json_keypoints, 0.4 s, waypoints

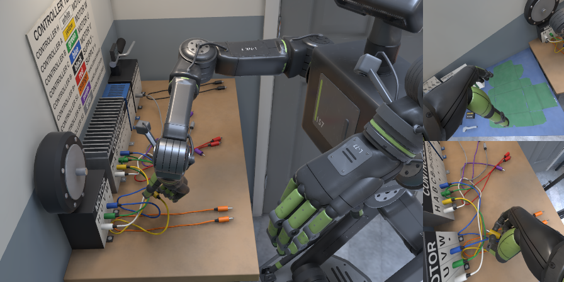R 522 -56 938, 59 -12 -80, -70 -56 -44, 1, tips 19 35 106, 18 58 108, 7 45 62, -10 43 55, -22 42 51. L 329 335 1232, 0 0 -100, -100 0 0, 96, tips 15 12 123, 21 -106 124, 4 -106 125, -13 -107 122, -28 -104 102. Base. Camera 540 620 1634, -19 -76 -63, -96 26 -2
{"right": {"points": [451.5, -42.4, 1033.9, 529.8, -50.5, 942.8, 515.0, -62.2, 933.5], "thumb": [18.7, 35.4, 105.8], "index": [18.4, 57.7, 107.7], "middle": [6.6, 45.0, 62.1], "ring": [-9.7, 43.0, 55.5], "little": [-21.9, 41.8, 50.5]}, "left": {"points": [329.3, 335.1, 1352.0, 271.1, 334.6, 1232.1, 387.1, 334.7, 1231.9], "thumb": [15.0, 12.0, 123.1], "index": [21.1, -105.7, 124.2], "middle": [4.0, -106.2, 125.3], "ring": [-12.6, -106.9, 121.5], "little": [-28.2, -104.4, 102.2]}, "base": [0.0, 0.0, 0.000]}

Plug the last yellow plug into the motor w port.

{"right": {"points": [490.6, -109.1, 1015.8, 565.8, -71.6, 929.6, 559.2, -87.5, 919.3], "thumb": [20.3, 47.3, 99.7], "index": [21.0, 46.8, 100.8], "middle": [6.6, 44.2, 62.7], "ring": [-9.8, 43.2, 55.3], "little": [-21.5, 41.8, 50.5]}, "left": {"points": [329.4, 334.9, 1351.8, 271.4, 334.5, 1231.8, 387.4, 334.5, 1231.8], "thumb": [15.0, 11.9, 123.1]}, "base": [0.1, 0.0, 0.000]}
